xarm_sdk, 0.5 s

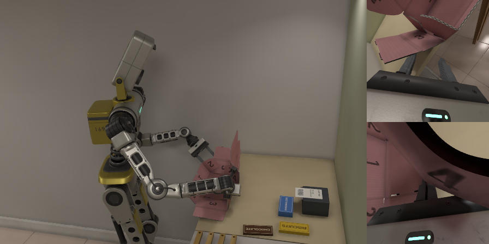R 519 -151 845, 15 70 -69, 97 -24 -3, 2. L 433 168 847, 63 -51 -59, -75 -20 -63, 57. Base. Camera 408 -1735 1897, -5 92 -39, 100 3 -6
right.set_servo_cartesian([518.9, -151.0, 844.8, -177.4, -46.0, 74.0])
right.set_gripper_position(17)
left.set_servo_cartesian([433.4, 168.2, 847.2, -133.2, -30.7, -103.4])
left.set_gripper_position(439)
base.move(0.0, 0.0, 0.0)

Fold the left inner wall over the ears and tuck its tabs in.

right.set_servo_cartesian([517.0, -151.0, 838.8, -177.5, -44.9, 74.6])
right.set_gripper_position(0)
left.set_servo_cartesian([402.6, 121.7, 866.2, -140.1, -27.7, -103.4])
left.set_gripper_position(793)
